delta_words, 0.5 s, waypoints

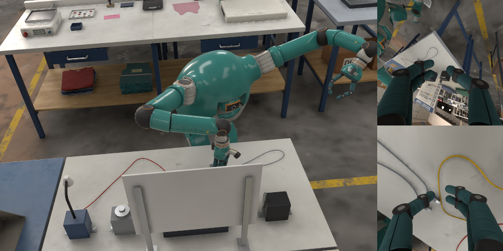R 87 1147 1077, 1 100 0, -50 1 -86, 20, tips 0 -19 145, 12 18 146, -12 18 147. L 613 960 1335, -56 77 -31, 75 32 -57, 24, tips 0 21 145, 12 -20 146, -12 -20 146. Base. Camera 1207, -3 64 77, 100 5 0

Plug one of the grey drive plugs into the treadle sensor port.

R right 1 down 45 away 1 tipaway 0t500499500i500500500m500500500 L right 0 open 1t500500500i500500500m500500500 B500500500
